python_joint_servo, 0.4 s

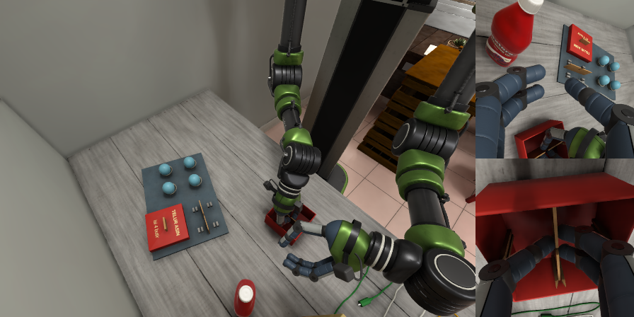R joints -34 7 90 -16 -65 -131, 487 54 38, -8 22 -97, -98 14 12, 0, tips 0 -8 145, 12 10 146, -12 10 146. L joints 8 20 82 83 -99 64, 640 92 225, 40 -68 -62, -45 -73 51, 20, tips 0 19 145, 12 -18 147, -12 -18 147. Torso joints 576. Base. Camera 795 69 702, -49 -34 -80, -57 82 0
right.servo_j([-0.586, 0.115, 1.566, -0.280, -1.133, -2.279])
right.gripper.move(0.000)
right.move_thumb(0.000, -0.008, 0.145)
right.move_index(0.012, 0.010, 0.146)
right.move_middle(-0.012, 0.010, 0.146)
left.servo_j([0.145, 0.348, 1.434, 1.456, -1.725, 1.117])
left.gripper.move(0.020)
left.move_thumb(0.000, 0.019, 0.145)
left.move_index(0.012, -0.018, 0.147)
left.move_middle(-0.012, -0.018, 0.147)
torso.move(0.576)
base.move(0.000, 0.000, 0.000)

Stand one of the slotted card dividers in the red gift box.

right.servo_j([-0.586, 0.115, 1.607, -0.274, -1.173, -2.291])
right.gripper.move(0.019)
right.move_thumb(0.000, -0.019, 0.145)
right.move_index(0.012, 0.018, 0.146)
right.move_middle(-0.012, 0.018, 0.146)
